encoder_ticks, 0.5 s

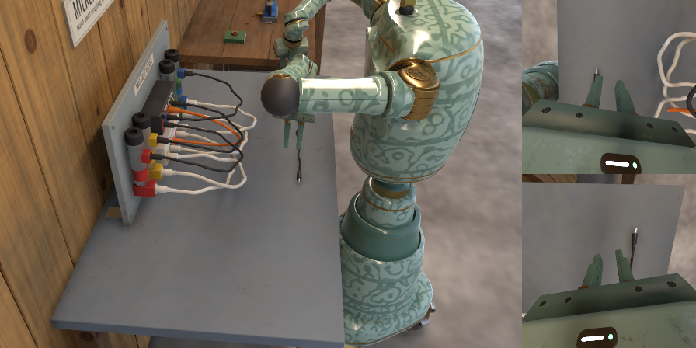R joints 99 69 -106 133 -152 117 -80, 365 -353 127, 10 -35 -93, -96 -28 0, 25. L joints 102 19 -107 124 -131 117 -31, 331 116 127, 5 36 -93, 99 -12 0, 24. Torso joints 352. Base. Camera 335 1298 983, 5 -77 -64, -100 -8 1
3173,2834,839,3561,318,3381,1136,25,3205,2264,826,3457,558,3378,1692,24,352,0,0,2048

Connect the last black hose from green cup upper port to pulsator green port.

3037,2930,800,3579,253,3292,1330,25,3096,2249,774,3442,486,3339,1820,24,352,0,0,2048
